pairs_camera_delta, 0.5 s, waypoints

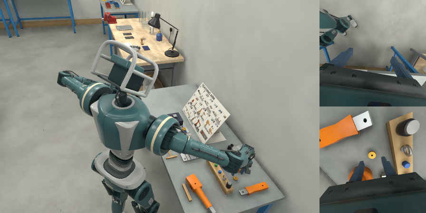R 480 411 1342, -5 78 62, -98 9 -19, 50. L -311 49 1567, -4 78 62, -17 -62 77, 110. Base. Camera 1956, 5 -78 -62

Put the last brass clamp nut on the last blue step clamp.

R: position x=+0 y=+42 z=+28 rotation rx=+0.3 ry=-1.0 rz=-1.4 | L: position x=+0 y=+0 z=+0 | base forward=+0 left=+0 turn_left=+0.0
